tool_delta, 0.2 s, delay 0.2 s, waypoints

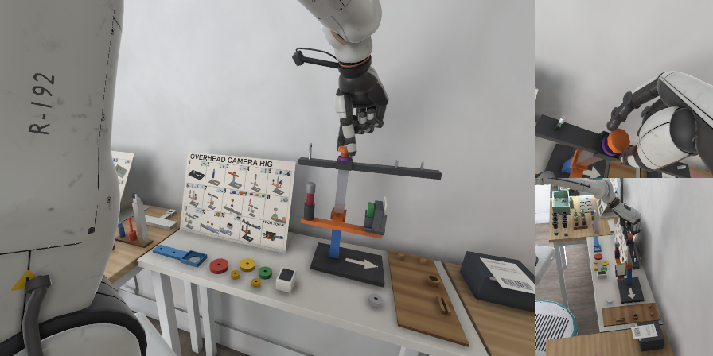R 210 115 627, 0 100 0, 57 0 82, 3, tips 0 49 177, 43 83 178, 10 63 99, -14 58 89, -31 58 80. Camera 481, 0 31 95, 100 -1 0

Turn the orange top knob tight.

R499500500499500501497t515507499i491491497m500500500r500500500l501500499
